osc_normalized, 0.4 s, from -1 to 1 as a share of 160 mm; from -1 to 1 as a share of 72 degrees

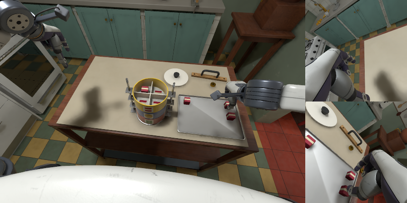R 467 -265 146, 4 -20 -98, 100 1 4, 24, tips 14 20 125, 15 74 126, 7 44 74, -10 40 66, -22 39 60. L 500 388 286, 0 0 -100, -92 -40 0, 59, tips 15 4 124, 15 -97 126, 6 -44 74, -10 -40 66, -22 -39 60. Base. Head 7 56. Camera 120 9 603, 56 7 -83, 13 -99 0

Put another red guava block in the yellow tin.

[-0.011, -0.330, -0.333, -0.057, 0.001, -0.004, 0.49, 0.000, 0.000, 0.000, 0.000, 0.000, 0.000, 0.000, 0.000, 0.000, 0.000, 0.000, 0.000, 0.000, 0.000, 0.000, 0.000, 0.000, 0.000, 0.000, 0.000, 0.000, -0.24, 0.000, 0.000, 0.000, 0.000, 0.000, 0.000, 0.000, 0.000, 0.000, 0.000, 0.000, 0.000, 0.000, 0.000, 0.000, 0.000, 0.000, 0.000, 0.000, 0.000]
